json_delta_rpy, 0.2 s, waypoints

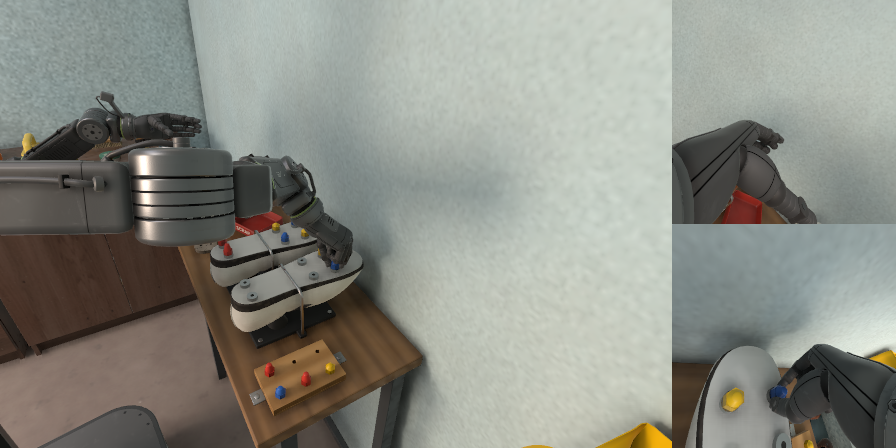R 607 -279 134, 0 0 -100, 68 -73 0, 5, tips 12 28 104, 13 52 105, 6 38 53, -8 34 49, -18 34 44. L 497 202 300, 51 -85 -9, -86 -52 2, 81, tips 13 10 103, 18 -89 104, 3 -89 105, -11 -90 102, -24 -88 86. Base. Camera 238 -736 592, 53 66 -53, 79 -61 3

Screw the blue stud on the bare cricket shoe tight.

{"right": {"position": {"x": -1.3, "y": -0.4, "z": 0.4}, "rotation": {"roll": -0.1, "pitch": 0.1, "yaw": 38.1}, "grip": 0.14, "thumb": {"thumb_x": -0.2, "thumb_y": -4.8, "thumb_z": 0.1}, "index": {"index_x": -0.1, "index_y": 4.8, "index_z": 0.3}, "middle": {"middle_x": 0.0, "middle_y": -0.9, "middle_z": 1.2}, "ring": {"ring_x": 0.0, "ring_y": -1.1, "ring_z": 1.6}, "little": {"little_x": 0.1, "little_y": -0.9, "little_z": 1.3}}, "left": {"position": {"x": -0.7, "y": -0.8, "z": 0.7}, "rotation": {"roll": 0.0, "pitch": -0.1, "yaw": 0.0}}, "base": {"forward": -0.2, "left": 0.1, "turn_left": 0.0}}
